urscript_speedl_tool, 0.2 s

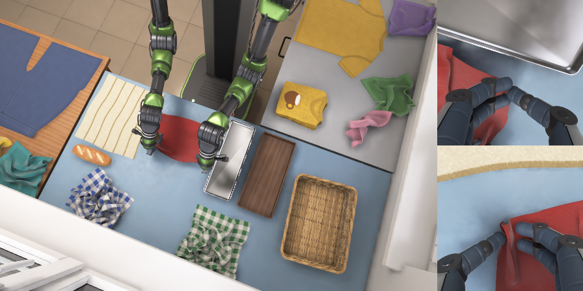R -276 1253 300, 0 100 0, 36 0 93, 13, tips 0 -15 143, 12 15 144, -12 15 144. L -45 1179 206, -6 100 2, -15 1 -99, 0, tips 0 5 142, 12 -6 144, -12 -5 144. Base. Camera 1268, 1 97 23, 100 -1 0

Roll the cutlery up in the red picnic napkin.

speedl(in_tool([0.000, 0.000, 0.000, 0.00, 0.00, 0.00]), a=5) # right
rq_move(216) # right
set_thumb([0.000, -0.012, 0.008]) # right
set_index([0.000, 0.007, 0.006]) # right
set_middle([0.000, 0.009, 0.007]) # right
speedl(in_tool([0.000, 0.000, 0.000, 0.00, 0.00, 0.00]), a=5) # left
rq_move(255) # left
set_thumb([0.000, 0.000, 0.000]) # left
set_index([0.000, 0.000, 0.000]) # left
set_middle([0.000, 0.000, 0.000]) # left
set_base([0.000, 0.000, 0.00])
